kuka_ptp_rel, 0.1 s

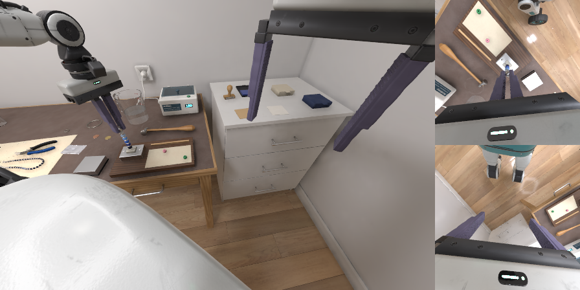R joints 134 2 -96 75 -46 97 -106, 369 51 309, 0 0 -100, 0 100 0, 128. L joints 31 122 -35 107 116 -83 95, 281 542 155, 0 0 -100, -99 -14 0, 12. Torso joints 227. Camera 138 45 450, 60 40 -69, 55 -83 0

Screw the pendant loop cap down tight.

L: PTP_REL {A1 1.15, A2 -0.77, A3 -0.21, A4 0.04, A5 -0.76, A6 -0.98, A7 -7.05}
L: GRIP(0.5)
